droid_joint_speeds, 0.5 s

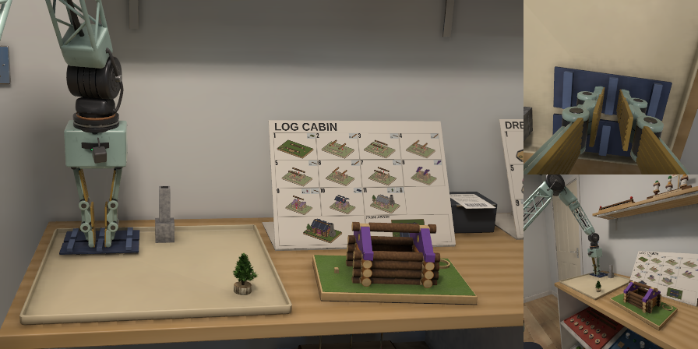R joints 16 33 113 3 29 -18, 723 -186 862, 9 0 -100, 2 100 0, 20. Torso joints 18. Base. Camera -664 -278 1355, 95 -17 -25, -17 -98 3

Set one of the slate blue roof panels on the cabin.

[0.00, 0.00, 0.00, 0.00, 0.00, 0.00, 0.96, 0.000, 0.000, 0.000, 0.000]
